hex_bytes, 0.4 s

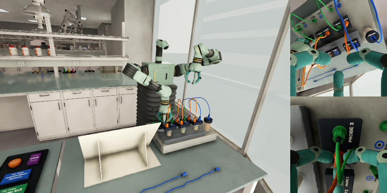R 162 531 935, 4 100 -5, 14 4 99, 20, tips 0 -18 132, 15 9 132, -15 9 132. L 355 241 1015, -8 100 -4, 91 9 40, 30, tips 0 23 133, 20 -11 133, -20 -12 132. Base. Camera 658, 1 33 94, 100 -4 0

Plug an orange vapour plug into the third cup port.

8728476AB800800800D608008168047F17F68088067F28038017FC800800800800CA1800800800800800800800800800800800800
